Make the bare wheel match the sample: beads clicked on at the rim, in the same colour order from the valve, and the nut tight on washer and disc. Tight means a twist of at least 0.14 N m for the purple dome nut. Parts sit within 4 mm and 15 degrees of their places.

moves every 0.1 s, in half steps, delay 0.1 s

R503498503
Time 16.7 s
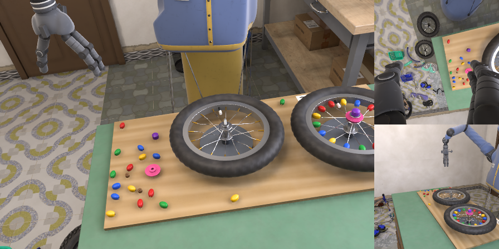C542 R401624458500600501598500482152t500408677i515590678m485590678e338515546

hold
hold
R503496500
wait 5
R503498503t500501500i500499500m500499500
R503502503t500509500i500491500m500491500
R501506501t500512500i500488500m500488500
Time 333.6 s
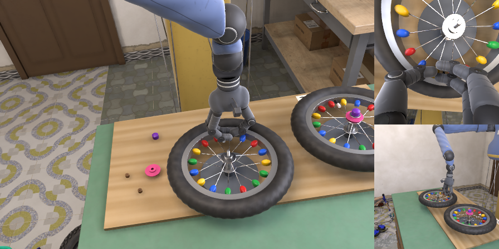C542 R514677428500600494401499485000t500490658i515507660m485506660e425528431

R500518503m500497498
R503516503i500498499
R503516503t500502499
R503516503
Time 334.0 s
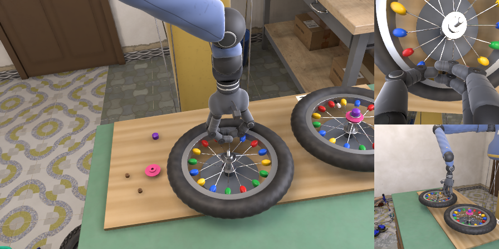C542 R514679428500600494401499485000t500492656i515505659m485505657e426530431

hold
hold
R501494504
R501472501t500501501m500498503
R503446492t500494506i500508506m500506506e493460498
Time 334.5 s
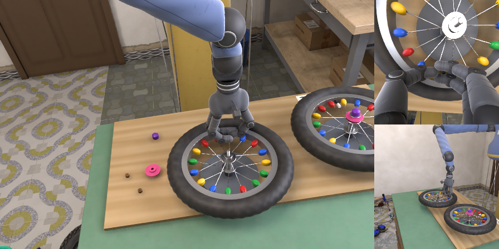C542 R514678428500600495401499485000t500492657i515505659m485505658e426530431

R501428477t500473517i500526514m500528516
R498434445t500463518i500533515m500539517
R496450414503500500500t500466512i500536513m500533511
R497470394i500524506m500522505
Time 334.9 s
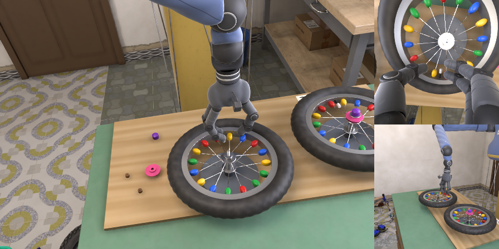C542 R514667421500600494401499485036t500469672i515527672m485528673e423521431

R497482388503500500500
R497492388503500500500
R497496388t500498499m500502500e536502492
R496500389500500500500
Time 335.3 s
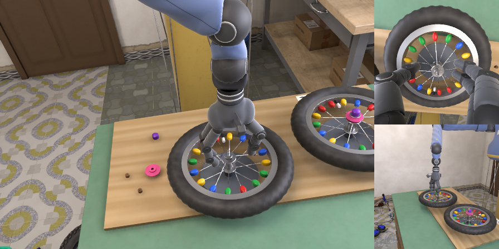C542 R513663395500600498401500485078t500450677i515550678m485550678e426519430

R497502391500500500500
R496504392
R496502392500500500500
R496502401500500500500
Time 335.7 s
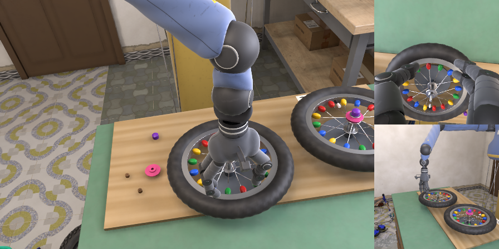C542 R513664375500600499401500485080t500448676i515550678m485550678e435521429

R498504415500500500500
R498504436
R499504455
R499522479
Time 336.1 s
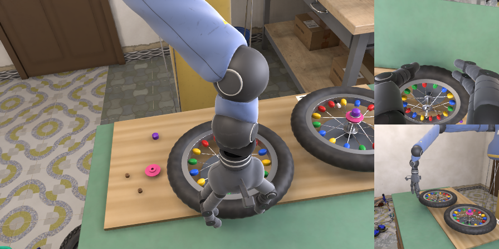C542 R512666355500600501401501485080t500448676i515550678m485550678e448525428

R500544494499500501500
R500552503
R500544503
R501530504
